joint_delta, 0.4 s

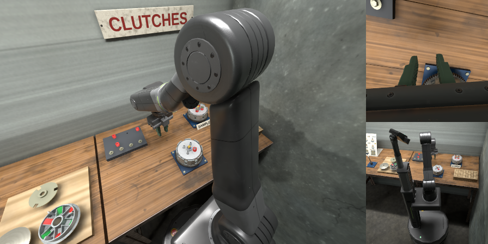R joints -94 31 89 0 61 0, 91 471 963, 0 0 -100, 100 6 0, 30. Torso joints 432. Base. Head 50 45. Camera -118 65 1476, 46 54 -71, 77 -64 0

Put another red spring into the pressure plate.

R469632314501549531500
